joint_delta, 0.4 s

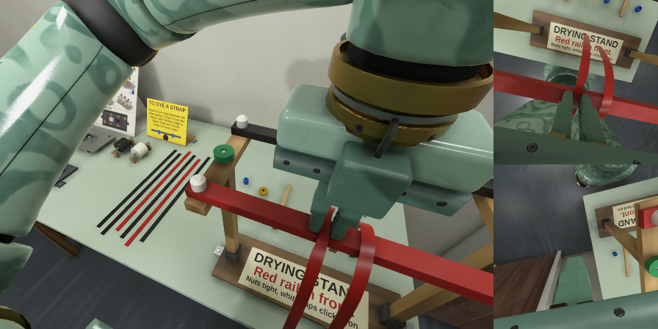R joints 145 70 -100 128 -108 136 11, 324 -300 1161, 1 -1 -100, 1 100 -1, 0. L joints 118 10 -70 115 -110 129 64, 295 0 1154, 2 0 -100, -1 -100 0, 10. Torso joints 299. Base. Head 22 43. Camera 158 30 1339, 67 27 -69, 37 -93 0

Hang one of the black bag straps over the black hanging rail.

L502501500498501501496512 B500500500
